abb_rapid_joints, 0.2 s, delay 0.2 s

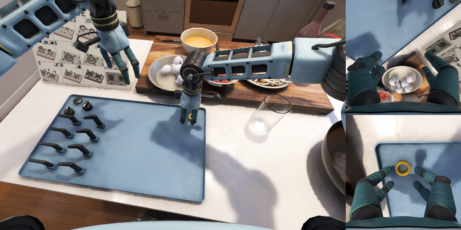R joints 100 21 -115 92 -81 68 75, 471 -58 29, 0 0 -100, -99 13 0, 44, tips 19 -30 131, 19 30 131, -19 30 131, -19 -30 131. L joints 93 35 -77 84 -89 103 92, 527 157 199, 1 -2 -100, 74 67 0, 86, tips 19 51 131, 19 -51 131, -19 -51 131, -19 51 131. Torso joints 749. Base. Head 0 55. Camera 127 1 523, 57 0 -82, 0 -100 0
T_ROB_R: MoveAbsJ [100.4,21.0,-115.2,92.5,-80.6,68.4,75.0], vmax, fine, tool0;
T_ROB_R: g_MoveTo 43.7;
T_ROB_R: Set_thumb [18.9,-30.2,131.2];
T_ROB_R: Set_index [18.6,29.7,131.3];
T_ROB_R: Set_middle [-18.6,30.1,131.3];
T_ROB_R: Set_ring [-18.6,-29.8,131.3];
T_ROB_L: MoveAbsJ [93.0,34.5,-76.8,84.4,-89.0,103.5,92.4], vmax, fine, tool0;
T_ROB_L: g_MoveTo 85.6;
T_ROB_L: Set_thumb [19.0,50.7,130.6];
T_ROB_L: Set_index [18.6,-51.0,130.9];
T_ROB_L: Set_middle [-18.6,-51.1,130.9];
T_ROB_L: Set_ring [-18.6,50.9,130.9];
Set_torso [749.2];
Set_base [0.0,0.0,0.0];
Set_head [0.1,55.0];

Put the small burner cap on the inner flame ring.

T_ROB_R: MoveAbsJ [99.6,20.7,-115.6,92.1,-81.3,67.6,75.1], vmax, fine, tool0;
T_ROB_R: g_MoveTo 43.8;
T_ROB_R: Set_thumb [18.9,-29.7,131.6];
T_ROB_R: Set_index [18.6,30.1,131.4];
T_ROB_R: Set_middle [-18.6,29.6,131.4];
T_ROB_R: Set_ring [-18.6,-30.2,131.4];
T_ROB_L: g_MoveTo 85.4;
T_ROB_L: Set_thumb [19.0,51.4,130.6];
T_ROB_L: Set_index [18.6,-50.7,131.0];
T_ROB_L: Set_ring [-18.6,50.7,130.9];
